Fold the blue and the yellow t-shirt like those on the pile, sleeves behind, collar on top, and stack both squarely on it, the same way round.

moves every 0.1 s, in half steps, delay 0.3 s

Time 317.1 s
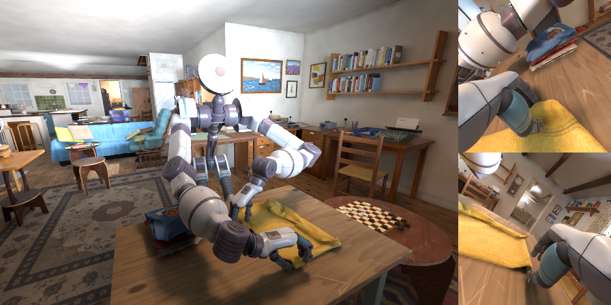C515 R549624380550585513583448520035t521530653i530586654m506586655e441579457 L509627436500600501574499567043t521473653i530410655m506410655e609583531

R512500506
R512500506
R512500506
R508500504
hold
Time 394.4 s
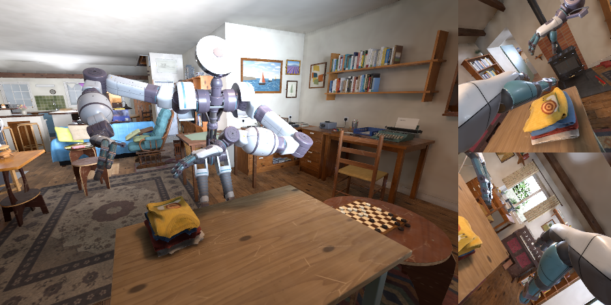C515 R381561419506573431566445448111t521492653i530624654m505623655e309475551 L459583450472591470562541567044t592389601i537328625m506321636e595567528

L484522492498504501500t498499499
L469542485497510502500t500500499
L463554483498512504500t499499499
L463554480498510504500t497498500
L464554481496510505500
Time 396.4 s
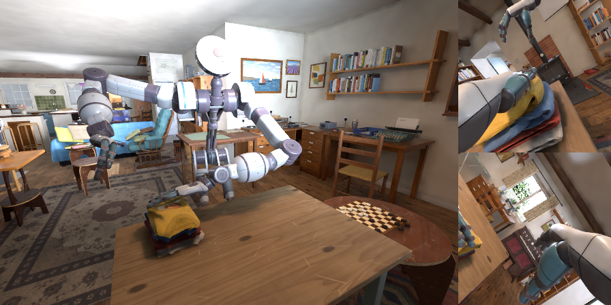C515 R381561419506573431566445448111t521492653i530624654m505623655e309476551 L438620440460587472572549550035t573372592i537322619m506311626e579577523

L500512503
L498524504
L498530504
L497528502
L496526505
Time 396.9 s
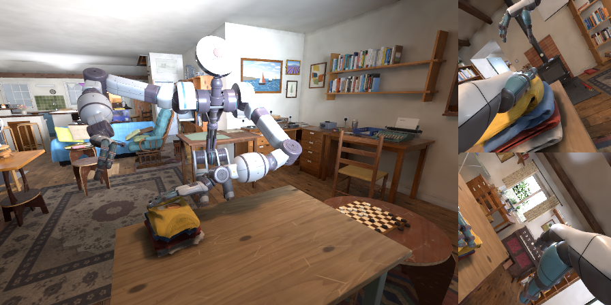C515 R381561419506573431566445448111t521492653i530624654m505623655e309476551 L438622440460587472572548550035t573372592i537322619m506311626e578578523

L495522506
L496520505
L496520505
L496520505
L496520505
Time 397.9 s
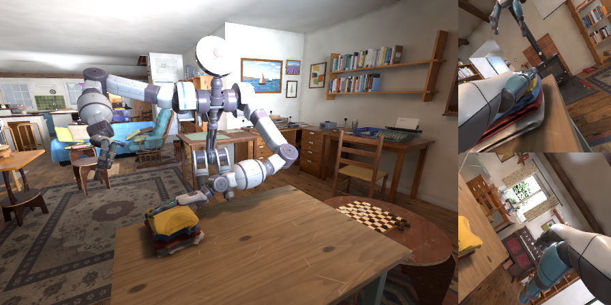C515 R381561419506573431566445448111t521492653i530624654m505623655e309476551 L437633442460587472571549550035t573372592i537322619m506310625e575584527

L500520500m500501501
L500522500m500501502
L500524500
Lt501501501m500502503
Lt501501502i500502502
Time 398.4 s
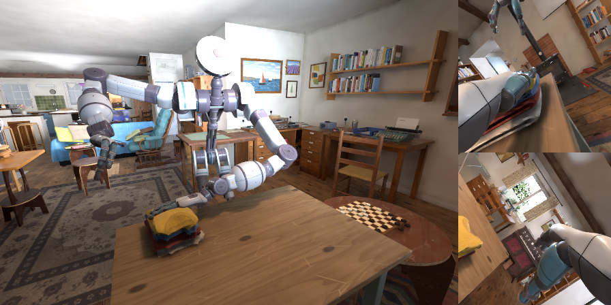C515 R381561419506572431566445448111t521492653i530624654m505623655e309476551 L436635442460587472571549550035t572371591i538322618m506310624e574585528

L500520500i500502503m500503503
Lt501501502m500503503
Lm500503503
Lt500501502i500503503
Lt501501502
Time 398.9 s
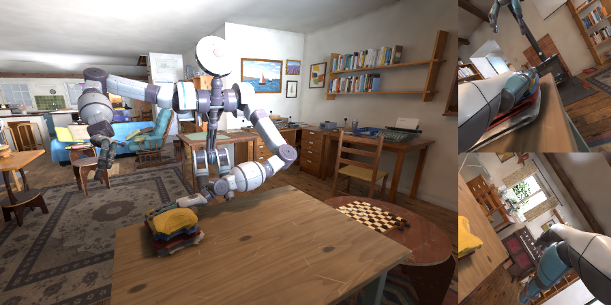C515 R381561419506572431566445448111t521492653i530624654m505623655e309476551 L436636443459587472571550550036t573372591i537322618m506310625e574585528

Lt501501501i501503503m500502503
Lt499500501
Lt501501501
hold
hold
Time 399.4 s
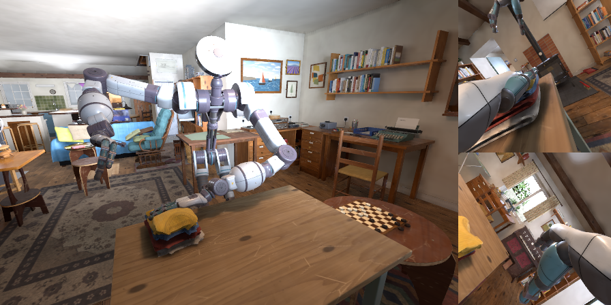C515 R381561419506572431566445448111t521492653i530624654m505623655e309476551 L436636443459587472571550550036t574373592i537323619m506310625e574586528

Lm500503503
Lt499500501
hold
Li501503503
Lt497500500m501502502
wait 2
Li501502503
Lt499500501
hold
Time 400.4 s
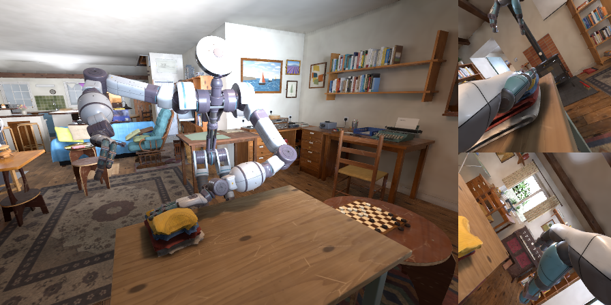C515 R381561419506572431566445448111t521492653i530624654m505623655e309476551 L436636443459587472571550550035t571372591i538323619m507311626e574586528

L502518499
L502504499t501500502
L502488499m500502503
L502476499t502501501
L500466500
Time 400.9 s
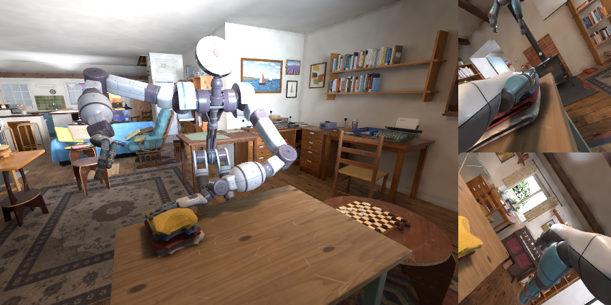C515 R381561419506572431566445448111t521492653i530624654m505623655e309476551 L436636443459587472571550550035t570372591i538323619m507311626e574585528

L500460500i500501500m499501501
L500458500i500499499m499499499
L499458498t500499499i499498497m500498498
L500458497
L515470479m500499499
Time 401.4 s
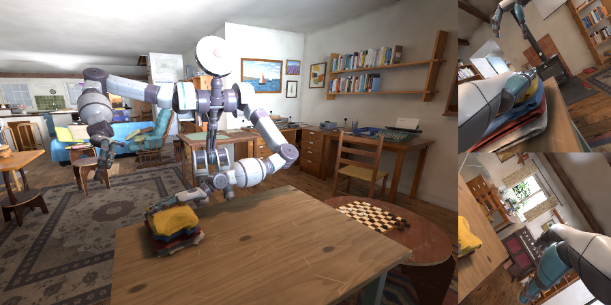C515 R381561419506572431566445448111t521492653i530624654m505623655e309476551 L436626443460587472572549550034t572373593i538325622m506312628e576582526

L533482457m500500499
L544488441t501500500m500499499
L546490437m500500499
L544490438t499500500e520418456
L542490442e514412455
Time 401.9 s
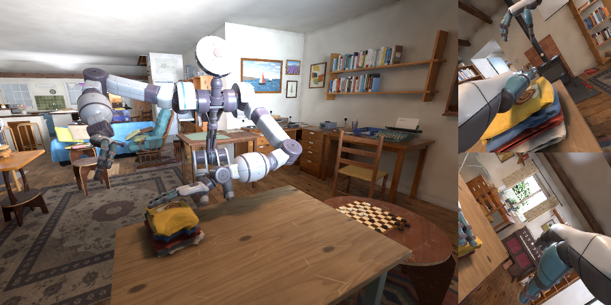C515 R381561419506572431566445448111t521492653i530624654m505623655e309476551 L442619435461587472572549550035t574372592i537323619m506310626e580573521

L529492459e508440470
Le502476489
hold
L500498500
hold
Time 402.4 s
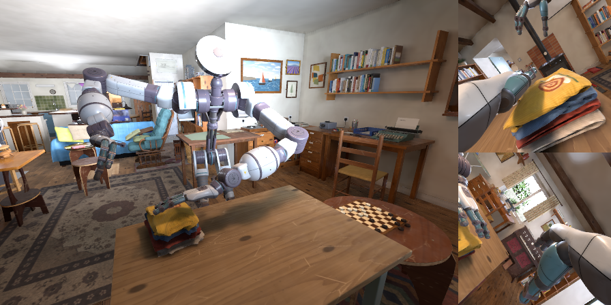C515 R381561419506573431566445448111t521492653i530624654m505623655e309476551 L450617423460587472572549550035t573372591i537323619m506310625e583556512

L503512498
L505524496
L506532495
L507530493
L505528494
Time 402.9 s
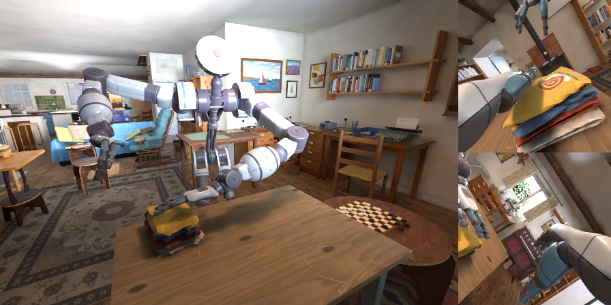C515 R381561419506573431566445448111t521492653i530624654m505623655e309475551 L451619423460587472572549550035t573372591i537323619m506310625e583557512

L503522498
L503518498
L503516498
L502518499
L502518499
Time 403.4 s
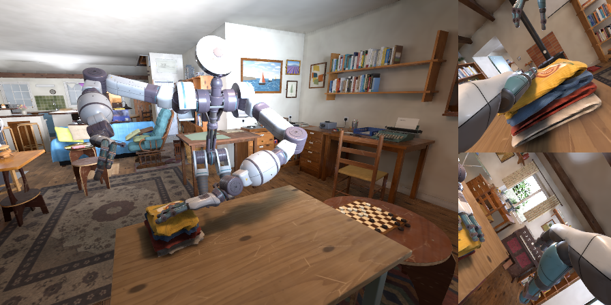C515 R381561419506573431566445448111t521492653i530624654m505623655e309475551 L452626421460587472572549550035t573372591i537323619m506310625e582557512

L500514497
L500510497
L502508499
L502508499
L500508500t499500500
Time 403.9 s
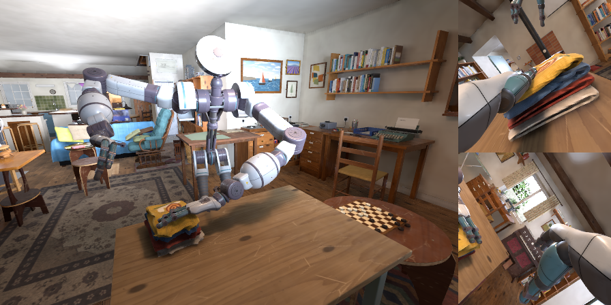C515 R381561419506573431566445448111t521492653i530624654m505623655e309475551 L453630421460587472572549550035t573372591i537323619m506310625e580558511

L500510500
hold
Lt500500501
Lm500500501
hold
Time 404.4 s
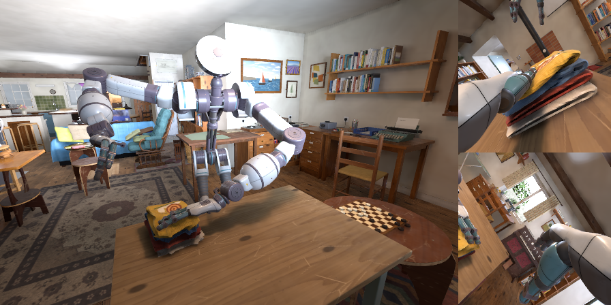C515 R381561419506573431566445448111t521492653i530624654m505623655e309475551 L453631421460587472572549550035t572372591i537323619m506310625e580558511

hold
Lm500501501
Lm500501501
Lm500501501
hold
Li501500501
hold
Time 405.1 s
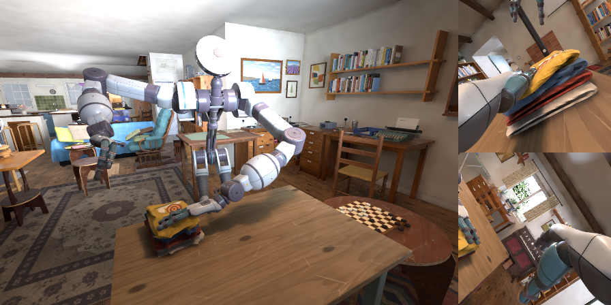C515 R381561419506573431566445448111t521492653i530624654m505623655e309475551 L453631421460587472572549550035t572372592i537323619m506310626e580558511

hold
hold
Lm499501500
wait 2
Li499500500
hold
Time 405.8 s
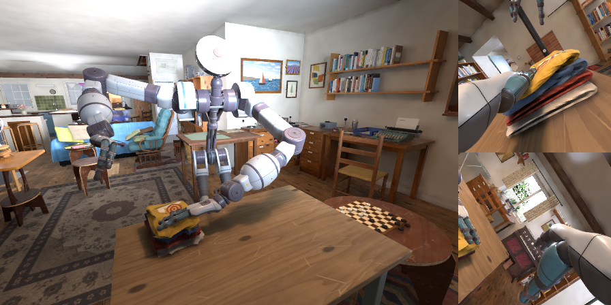C515 R381561419506573431566445448111t521492653i530624654m505623655e309475551 L453631421460587472572549550035t572372592i538323620m506311626e580558511

hold
Lm501500500
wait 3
Lt501500500
hold
Li500501499
Lt501501500
Lt500500501m500500501
Lt499500501i501500500
Li500499501
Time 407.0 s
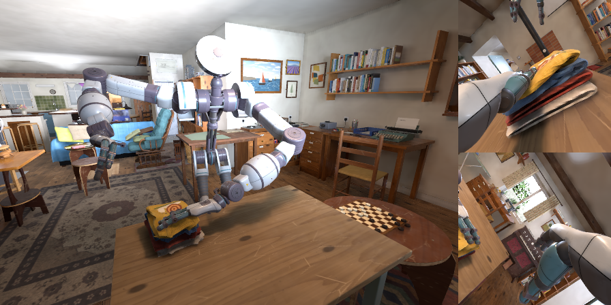C515 R381561419506573431566445448111t521492653i530624654m505623655e309475551 L453631421460587472572549550035t573372591i537324619m507311625e580558511

hold
Lt499500500m499500500
Lt501500500
Lt499500500
Li500501500
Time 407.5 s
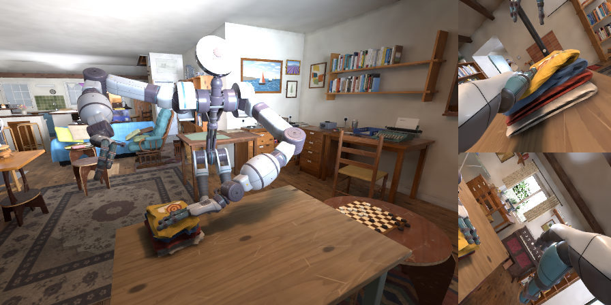C515 R381561419506573431566445448111t521492653i530624654m505623655e309475551 L453631421460587472572549550036t573372592i537322619m506310626e580558511

hold
hold
hold
hold
Li501500500
Lm500501501
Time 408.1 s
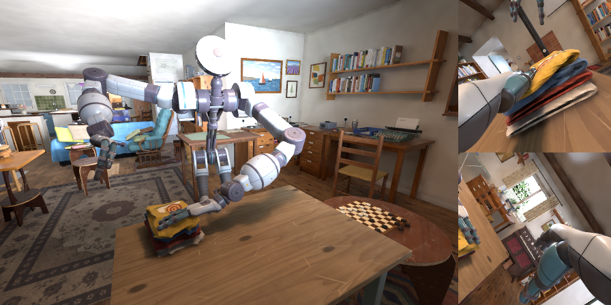C515 R381561419506573431566445448111t521492653i530624654m505623655e309475551 L453631421460587472572549550035t572372592i538323619m507310626e580558511

hold
Lm501500500
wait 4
Lt501500500
L499504498
L500508497m499501500
L502510499t499500500i499500500
L502510499
L502512499
Lt500501501i500500501m500500501
hold
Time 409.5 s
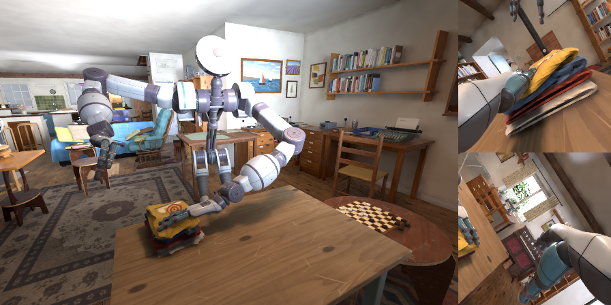C515 R381561419506573431566445448111t521492653i530624654m505623655e309475551 L453633421460587472571549550035t573372591i538323619m506311625e580558511

hold
hold
hold
Li500501501m500501501
Lt499501501
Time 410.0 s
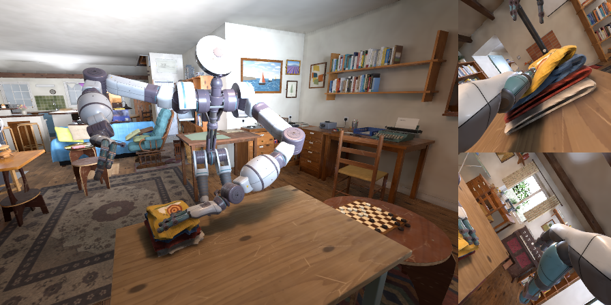C515 R381561419506573431566445448111t521492653i530624654m505623655e309475551 L453633420460587472571549550035t571372591i537323619m506311626e579558511

Lt498500501
Lt497500502
Lt495499502
L500498500
L500482500t498500501
L500466500i501501501
L499456498
L499454498i501500500
L499454498t503500499i500499499
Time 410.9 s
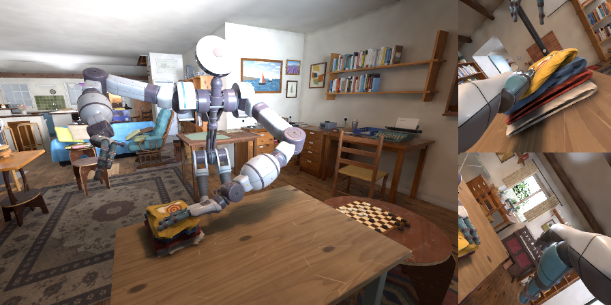C515 R381561419506573431566445448111t521492653i530624654m505623655e309476551 L453630421460587472571549550034t568371593i537323620m506311626e581557511

L505454506t504500499
L519454523503500498500t504500499
L534454537504500495500
L539452543504500495500
L540454548504500495500t501501500m500500499
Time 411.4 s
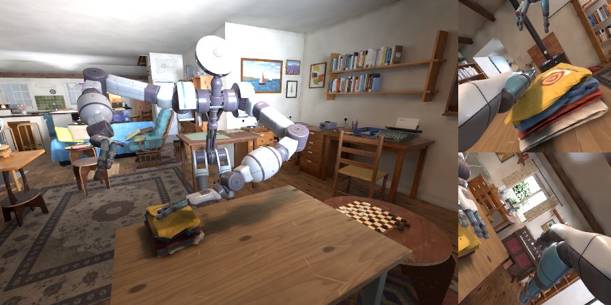C515 R381561419506573431566445448111t521492653i530624654m505623655e309476551 L455618423461588473572548551035t572372592i538322619m506311626e586553512

L538454546505502496500t501501500
L537454545505502496500t499500500
L539456543504500495500m500499500
L545458542504498495500
L568462532505492496500
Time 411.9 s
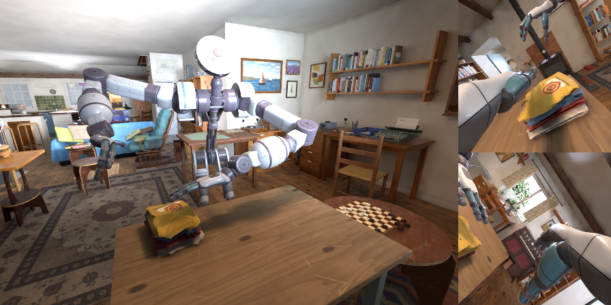C515 R381561419506572431566445448111t521492653i530624654m505623655e309476551 L465605435465590475574543552035t573373592i538322619m506311625e600546520

L588466523505486496500
L597472518505484496500
L596472517505484496500
L596470517505484496500e556470563
L595470518505482496500e554466564
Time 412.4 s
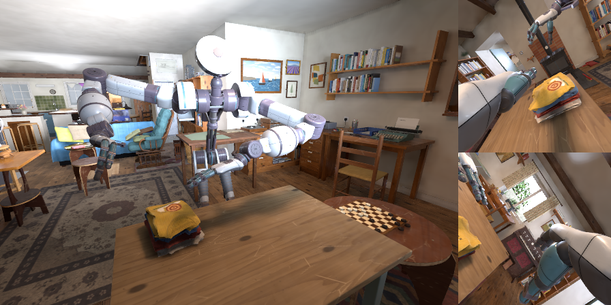C515 R381561419506572431566445448111t521492653i530624654m505623655e309476551 L485595443471592475571539559035t572372592i538322619m506310626e615541534

L596470517505482496500
L596470517505484496500
L596472517504484495500
R500500500 L596472517504482495500
L596470517505482496500e535462569
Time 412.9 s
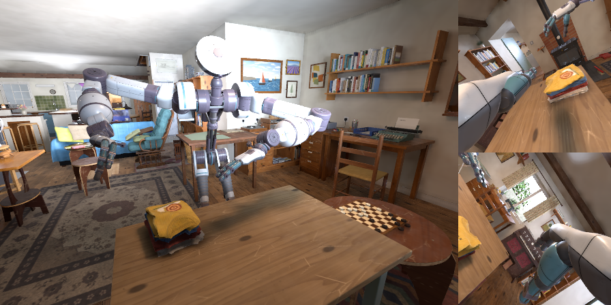C515 R381561419506572431566445448111t521492653i530624654m505623655e309476551 L511587448477594474561535571035t572372592i538322619m506310626e628533552

L583474516503486498500e529462560
L547486508502492499500
hold
L499500498
hold
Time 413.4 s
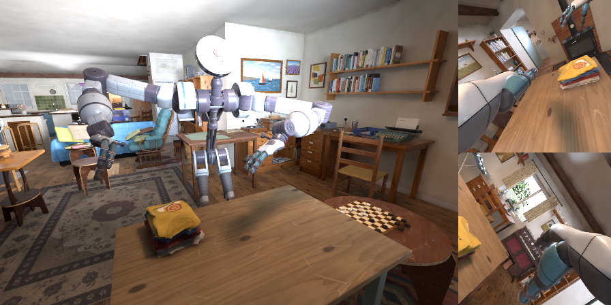C515 R381561419506572431566445448111t521492653i530624654m505623655e309476551 L533581452483595474552532580035t572372592i538322619m506310626e636525568

hold
hold
L500500500
hold
hold
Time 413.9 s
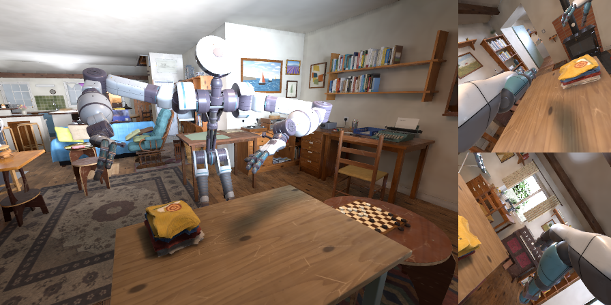C515 R381561419506573431566445448111t521492653i530624654m505623655e309476551 L533581452483595474552531580035t572372592i538322619m506310626e636525568

hold
hold
hold
hold
hold
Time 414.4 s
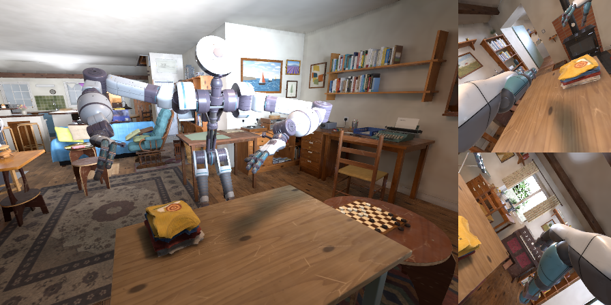C515 R381561419506573431566445448111t521492653i530624654m505623655e309475551 L533581452483595474552531580035t572372592i538322619m506310626e636525568

hold
hold
hold
hold
hold
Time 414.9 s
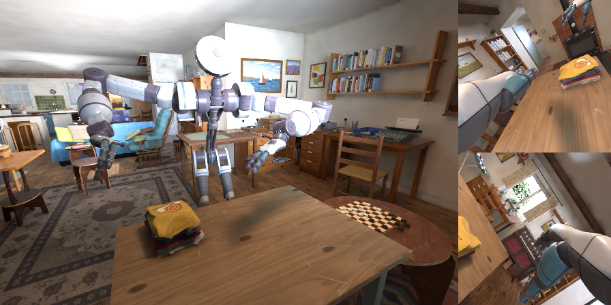C515 R381561419506573431566445448111t521492653i530624654m505623655e309475551 L533581452483595474552531580035t572372592i538322619m506310626e636525568

done
